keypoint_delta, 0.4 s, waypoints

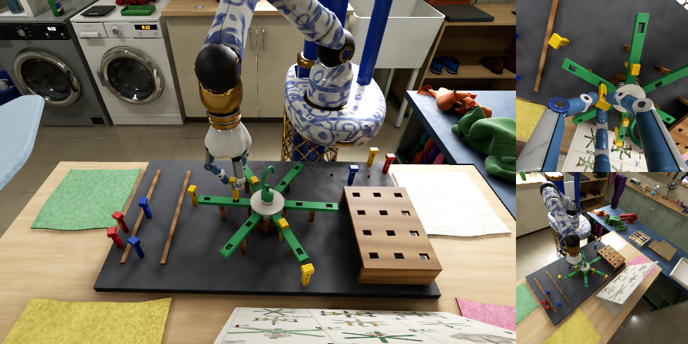R -61 457 462, 3 100 -1, 100 -3 -7, 16, tips 0 -15 146, 13 8 146, -15 8 146. Base. Camera 614, -1 69 73, 100 1 0

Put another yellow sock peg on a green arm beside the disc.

R500508503513500493485501495t500504498i493497496m506497497 B500500500
